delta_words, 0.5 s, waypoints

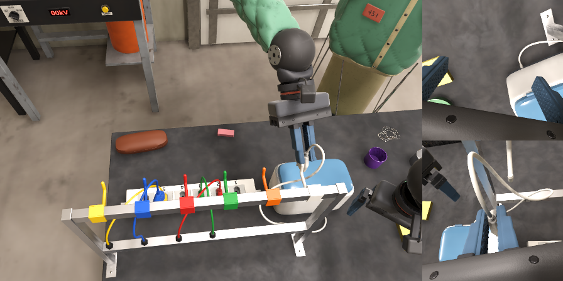R 205 567 333, 20 68 -71, -96 0 -27, 12. L 374 668 226, 0 100 0, -84 0 54, 110. Camera 836, 2 84 54, 100 -2 0

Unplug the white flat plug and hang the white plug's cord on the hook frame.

R left 48 down 26 near 45 tipnear 6 cw 3 tipright 1 close 12 L right 0 tipaway 0
